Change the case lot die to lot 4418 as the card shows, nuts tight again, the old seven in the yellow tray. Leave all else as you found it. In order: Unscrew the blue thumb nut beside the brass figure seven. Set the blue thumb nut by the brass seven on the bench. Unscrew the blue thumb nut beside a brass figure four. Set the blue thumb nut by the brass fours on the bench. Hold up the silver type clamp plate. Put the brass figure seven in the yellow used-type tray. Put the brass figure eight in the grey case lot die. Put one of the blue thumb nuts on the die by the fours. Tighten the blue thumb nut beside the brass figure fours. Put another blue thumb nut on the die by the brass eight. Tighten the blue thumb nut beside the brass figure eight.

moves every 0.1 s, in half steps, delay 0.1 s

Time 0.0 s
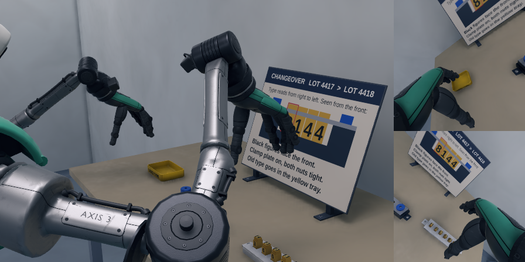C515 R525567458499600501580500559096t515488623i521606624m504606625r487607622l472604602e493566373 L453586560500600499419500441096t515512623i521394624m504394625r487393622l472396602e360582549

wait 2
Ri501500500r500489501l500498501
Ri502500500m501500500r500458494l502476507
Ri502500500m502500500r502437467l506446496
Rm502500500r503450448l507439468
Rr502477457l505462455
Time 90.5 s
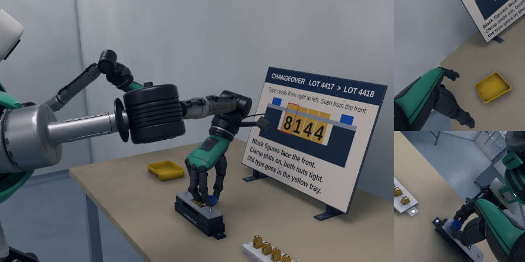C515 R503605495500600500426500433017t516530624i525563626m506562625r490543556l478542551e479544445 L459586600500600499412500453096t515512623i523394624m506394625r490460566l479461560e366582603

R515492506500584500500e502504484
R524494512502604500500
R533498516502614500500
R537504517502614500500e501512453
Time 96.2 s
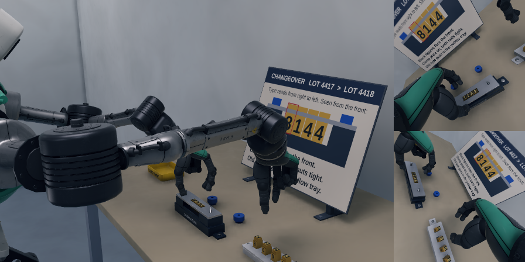C515 R531597467500600500536500593037t515520625i524573625m506573625r490541566l478539560e460545390 L495605509499600501412500453050t515485624i523421625m506421625r490460566l478461560e419576562

L500502498
hold
hold
Ri500501501
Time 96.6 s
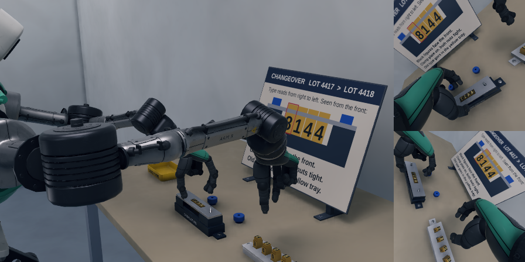C515 R531597467500600500536500593037t515520625i524573625m506573625r490541566l478539560e460545390 L496606508500600500412500453050t515485624i523421625m506421625r490460566l478461560e420576561

Rt500496501i499505502m500496498
Rt500487501i497515502m499483487
Rt500476500i495525500m499472467
Rt500473498i494526497m500477459
Rt500480497i494516496m501489466
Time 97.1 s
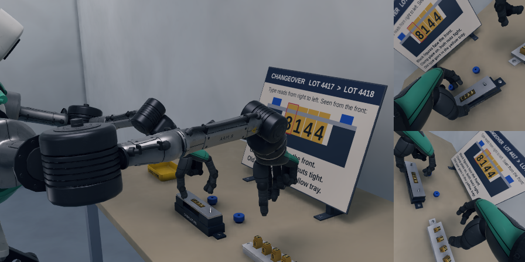C515 R531597467500600500536500593049t515508626i521589628m505554610r490541566l478539560e460545390 L496606508500600500412500453050t515485624i524421625m506421625r490460566l478461560e420576561

Rm501497485
Ri498502499m501499494
Rm500500497
Rm500501497
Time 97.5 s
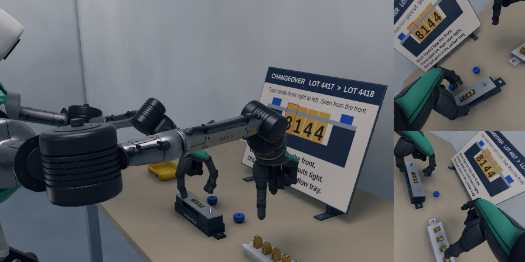C515 R531597467500600500536500593071t515488623i515605624m506543577r490541566l478539560e460545390 L496606508500600500412500453050t515485624i523421625m506421625r490460566l478461560e420576561

hold
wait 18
Rt500506502i500494502 L500510500500498500500
Rt500513502i500487502 L502520500
Rt500516501i500484501 L502528499
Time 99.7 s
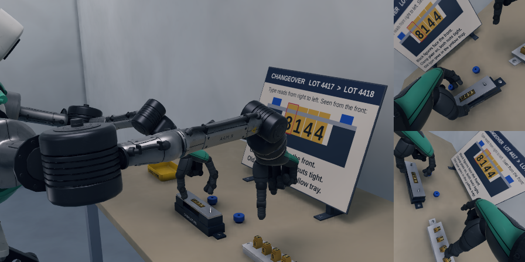C515 R531597467500600500536500593067t515491624i515602625m506544574r490541566l478539560e460545390 L496607508500600500412500452050t515485624i523421625m506421625r490460566l478461560e420576561

Ri500488500 L500528498
Rt500509499i500490499 L499524498
Rt500510500i500488500 L500516500
Rt500514500i500488500
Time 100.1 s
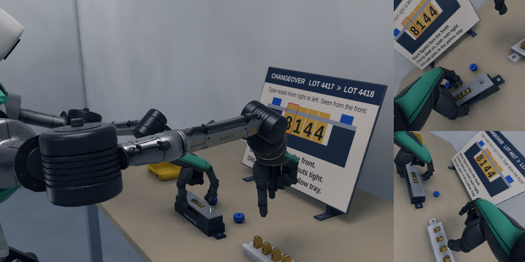C515 R531597467500600500536500593042t515507624i515585625m506544574r490541566l478539560e460545390 L496612508500600500412500452050t515485624i524421625m506421625r490460566l478461560e419579561

Rt500512500i500488500 L500502500
Rt500510500i500488500
Rt500508500i500495500
Rt500507500i500495500
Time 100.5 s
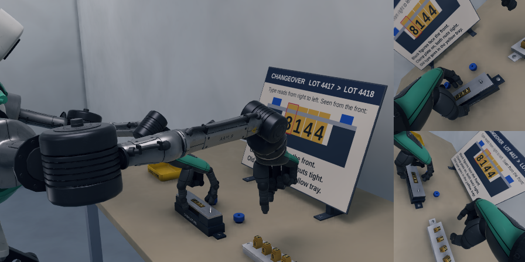C515 R531597467500600500536500593020t515521624i515569625m506544574r490541566l478539560e460545390 L496613508500600500412500452050t515485624i523421625m506421625r490460566l478461560e419579561

Rt500503499i500495499r500500499
Rt501511497i502484496m500500497r500500497l501500498
Rt500501500i500499500m500499500r500499500l501500500
Rt501509498i501494498m500500499r500500499l500500499 Lt500495500i500505500m500504500
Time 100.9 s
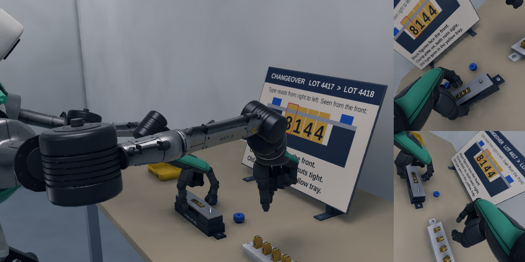C515 R531597467500600500536500593006t515530623i516559623m506544573r490541565l479539559e460545390 L496613508500600500412500452050t515485624i523421625m506421625r490460566l478461560e419579561

Rt500496501i499506501m500500502r500500501l500500501 L500500502
Ri499505501r500500501 Lt500495500i500505500m500504500
Rt499495502m500500501 Lt500496500i500505500m501504500
Lt500496500i500505500m501504500
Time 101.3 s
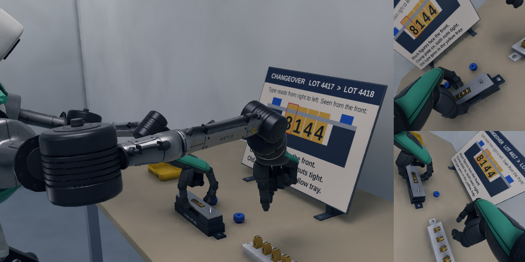C515 R531597467500600500536500593010t515528624i516564625m506543574r490540566l479539559e460545390 L496613508500600500412500452040t515481624i523426625m506425625r490460566l478461560e419579561

Li500505500m500504500
Lt500496500i500505500m500504500
Lt500501500i500500499m500504500
Li500499500m500501501
Lt501491498i499506499m500503499r500500499l501500499
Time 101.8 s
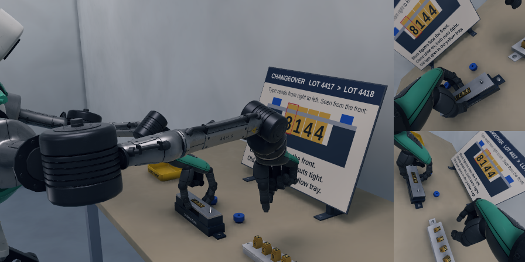C515 R531597467500600500536500593012t515527625i515565625m506543574r490540566l479539560e460545390 L496613508500600500412500452034t515479625i524430625m507430625r490460566l478461560e419579561

Lt501481496i499511498m499507497r500500497l501500497
Lt502475493i499514497m499511496
L498498500r500500497l501500497
L498494500t502476493m500511496r500500497l501500498
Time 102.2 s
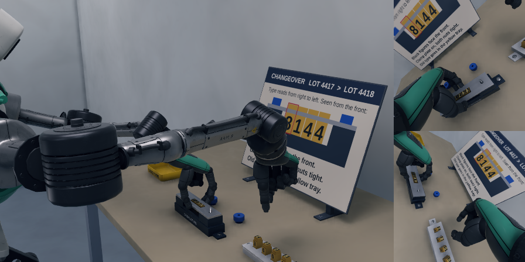C515 R531597467500600500536500593012t515527625i515565625m506543574r490540566l479539560e460545390 L496613508500600500412500452031t515477624i524431626m506431625r490460564l479461557e419579561

L500492500i498514496l501500498
L500488500r500500497l500500498
hold
L498494500r500499497l500500498
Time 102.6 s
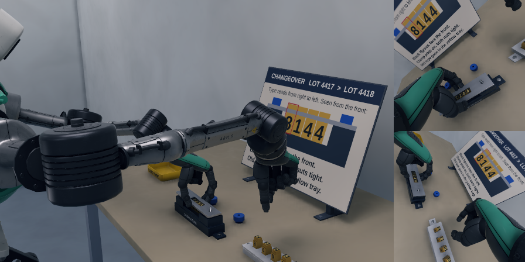C515 R531597467500600500536500593012t515527625i515565625m506543574r490540566l479539560e460545390 L496611508500600500412500452030t515477624i524431626m507431625r490460560l479460554e419579561

hold
Lr500499498l500499498
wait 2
L500498500r500499499l500499499
L500496500
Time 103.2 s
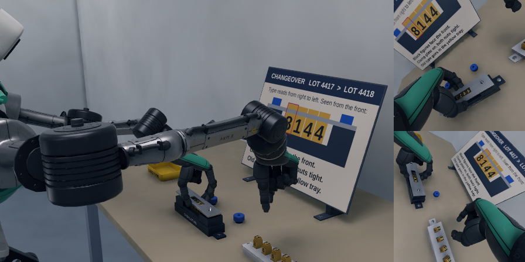C515 R531597467500600500536500593012t515527625i515565625m506543574r490540566l479539560e460545390 L496611508500600500412500452030t515477624i524431626m507431625r490459557l478460552e419578561

L500494500
L498490500r499499499
L498486500
L500484500
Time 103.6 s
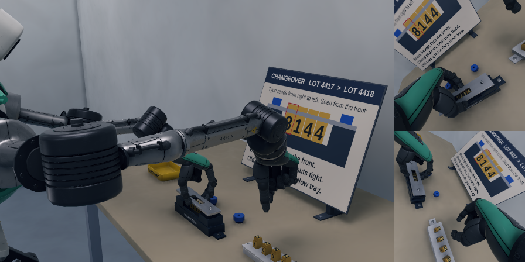C515 R531597467500600500536500593012t515527625i515565625m506543574r490540566l479539560e460545390 L496610508500600500412500452030t515477624i524431625m507431625r490458556l478459551e419578561

L500482500
L497476503
L492466506
L480466524e491488529
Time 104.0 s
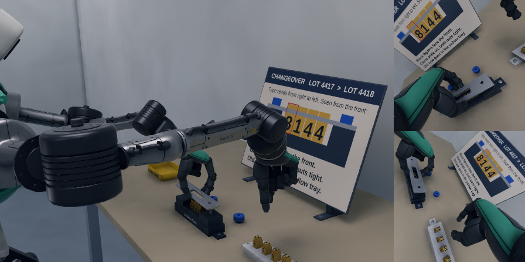C515 R531597467500600500536500593012t515527625i515565625m506543574r490540566l479539560e460545390 L496606508500600500412500452030t515477624i524431625m507431625r490458556l478459551e420577561

L460476546e477496552
R492500508500504500500 L443488569e460492581
R483500521500510500500 L428498586e442492597
R466500539500516500500 L420502594e427498600
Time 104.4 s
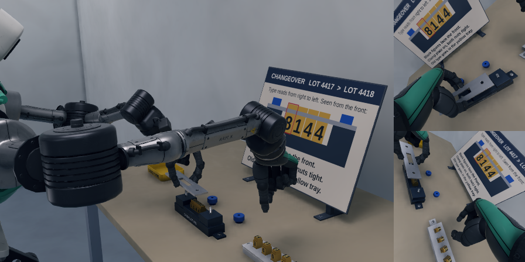C515 R531597468500600500538500593012t515527625i515565625m506543574r490540566l479539560e460545389 L488602518500600500412500452030t515477624i524431625m507431625r490458556l478459551e416575570

R452502555500524500500 L416504597e414508595
R438506572500532500500 L416504597e406508587
R427508585500538500500 L416502597500500502500e397502581
R418508596500540502500 L417502598m499510497r500499500e388498572
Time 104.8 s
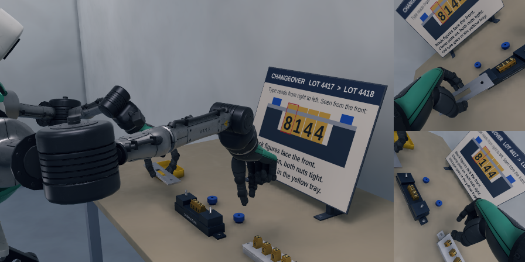C515 R521598479500600500554500584012t515527625i515565625m506543574r490540566l479539560e460544389 L472602538501600500412501452030t515477624i524431625m507431625r490458556l478459551e400576590

R415508599500542502500 L417504598e380492566
R416512597500544502500 L417504600e369484558
R417516598502544500500 L417504598e362482544
R428522586502540500500 L418502596e355472532
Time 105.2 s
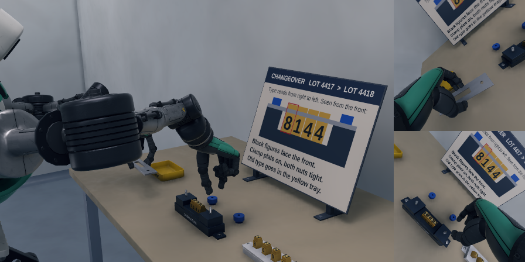C515 R505600499500600499576501565012t515527625i515565625m506543574r490540566l479539560e466538398 L455603558501600500412500452030t515477624i524431625m506431625r490457556l478459551e376574603

R444530565502530500500 L418502596
R461534542500520502500 L424502587
R478528526500512502500 L438500570
R489518514500506500500 L458500550
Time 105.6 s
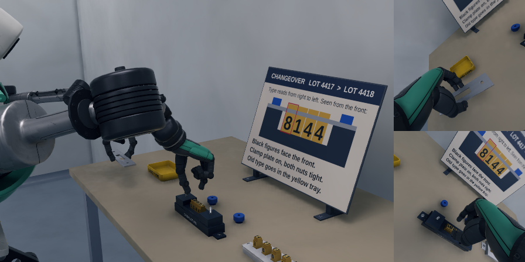C515 R494606511500600499587500550012t515527625i515565625m506543574r490540566l479539560e473533415 L440604576500600500412500452030t515477624i524431625m506431625r490457556l478459551e347566608

L471500534
L483500519
L492498508
hold
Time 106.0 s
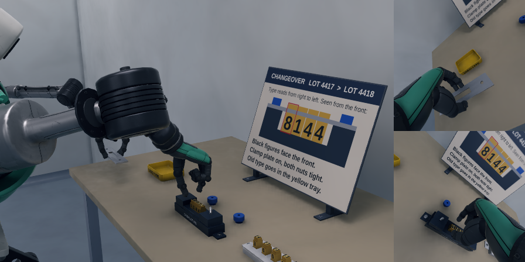C515 R493607513500600500588500548012t515527625i515565625m506543574r490540566l479539560e474533418 L435604582500600500412500452030t515477624i524431625m506431625r490457556l478459551e334559606

hold
hold
R502512499500502500500
R503524497 L500500500
R503532497
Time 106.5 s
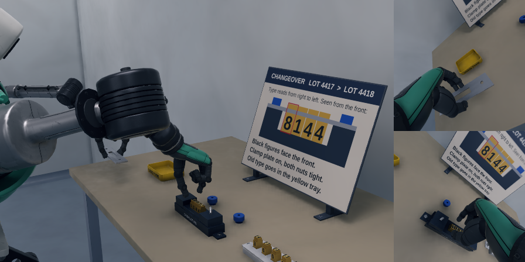C515 R494609512500600500588500548012t515527625i515565625m506543574r490540566l479539560e474533418 L435604583500600500412500452030t515477624i524431625m506431625r490457556l478459551e334559606

R503532497
R500528498
R500518500
R500508500
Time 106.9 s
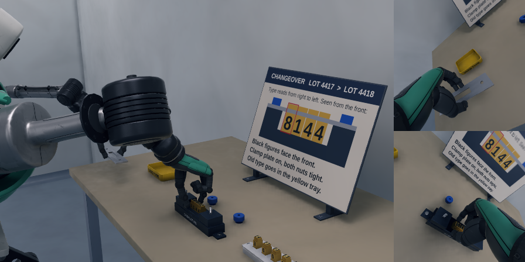C515 R494615512500600500588500548012t515527625i515565625m506543574r490540566l479539560e475536419 L435604583500600500412500452030t515477624i524431625m506431625r490457556l478459551e334559606

hold
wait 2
Rt500507500i500497501
hold
Rt500507500i500495500
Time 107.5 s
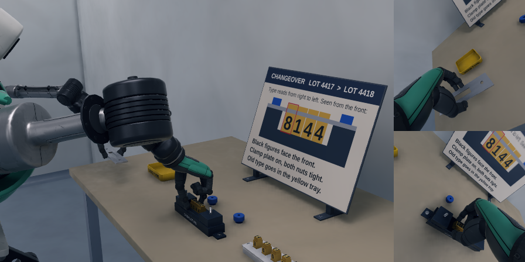C515 R494616512500600500588500548011t515529625i515565625m506543574r490540566l479539560e475537419 L435604583500600500412500452030t515477624i524431625m506431625r490457556l478459551e334559606

R498500500t500506499i500500499
Rt500503499i500495499
Rt501507497i501490497m500500498r500500498l500500499
Rt501508497i502488497m500500497r500500497l500500497
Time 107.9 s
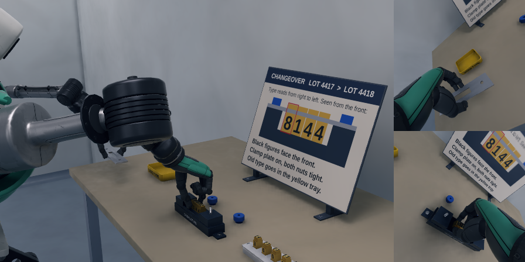C515 R494615512500600500588500548003t515535625i515564626m506543574r490540566l479539560e475537419 L435604583500600500412500452030t515477624i524431625m506431625r490457556l478459551e334559606

R500496500t501510497i502488497m500500497
R500490500t501511497i502489497m500500497r500500497l501500497
R500484500t501513496i501488496m500500497r500500497
R498476500t502514496i502487496m500500497l501501498
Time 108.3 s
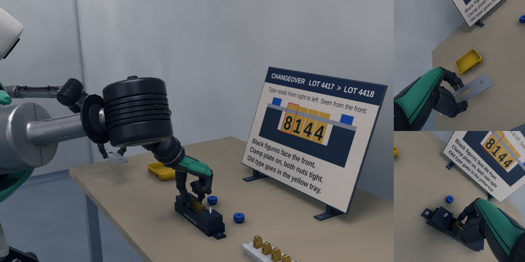C515 R494615512500600500588500548002t515535624i516561626m506544571r490540563l479539557e475537419 L435604583500600500412500452030t515477624i524431625m506431625r490457556l478459551e334559606

R498466500i502486495m500500497r500500497l500501498
R497452505500498500500
R496440518500492500500t501514495m500500497r500501497l500500498
R488446544500476500500e497472522
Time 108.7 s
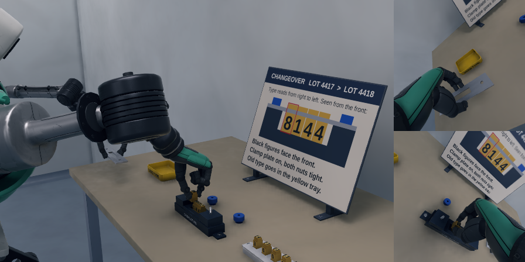C515 R494609512500600500588500548002t515535624i515561625m507544567r490540560l479540554e474535418 L435604583500600500412500452030t515477624i524431625m506431625r490457556l478459551e334559606

R476468583500456500500m500500497r500501498l500501498e507480551
R467488614500442500500e513490577
R462498625500436500500e514502588
R462504627502436500500t502514495m500501498r500501499l500501499e511510593
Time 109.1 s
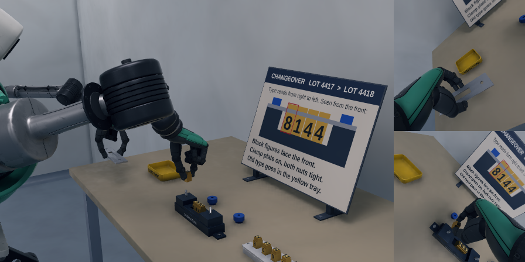C515 R490601527500600499573500569002t515535624i515561625m507544564r490541557l478541552e475531426 L435604583500600500412500452030t515477624i524431625m506431625r490457556l478459551e334559606

R462504625502436500500e506516596 Li498515495m500509497
R464504625502434499500e503530601
R464504625502434499500r499502499e498544604
R466508626502436499500e491560609
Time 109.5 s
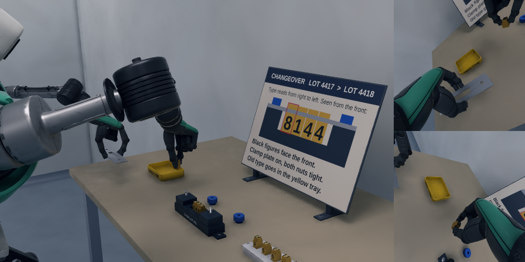C515 R482602552500600499535501594003t515535624i515561625m507545562r490542556l478542551e477534446 L435604583500600500412500452030t514477624i523432625m506431625r490457556l478459551e334559607

R466510626502436499500e477568614
R468518612502442499500e466570609
R473528588502454500500e461564598
R484530560502470500500
